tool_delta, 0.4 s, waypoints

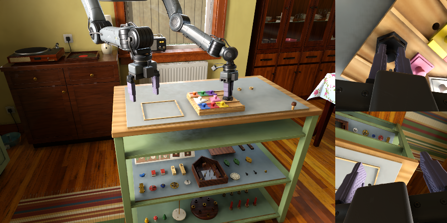R -92 336 805, 0 100 0, -78 0 -63, 94. L 320 475 1135, 2 99 -13, -76 -7 -65, 18. Base. Camera 542, 0 45 89, 100 1 0

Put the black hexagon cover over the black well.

R500500500 L504501506507486500496 B500500500
